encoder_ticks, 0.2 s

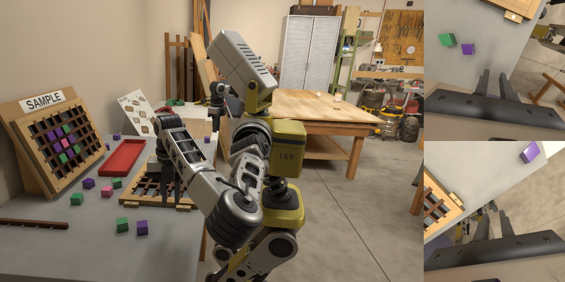R joints 93 94 -69 138 109 -106 61, 248 -331 131, -1 0 -100, -23 -97 0, 23. L joints 146 93 -121 138 -72 109 -28, 250 328 131, 0 0 -100, -98 -22 1, 23. Torso joints 355. Base. Camera 27 920 536, 18 -92 -35, -98 -20 3
3103,3116,1266,3623,3286,841,2738,23,3707,3112,676,3623,1227,3283,1725,23,355,0,0,2048

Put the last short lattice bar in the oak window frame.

3103,3114,1266,3623,3286,840,2739,23,3708,3114,676,3623,1226,3284,1724,23,355,0,0,2008
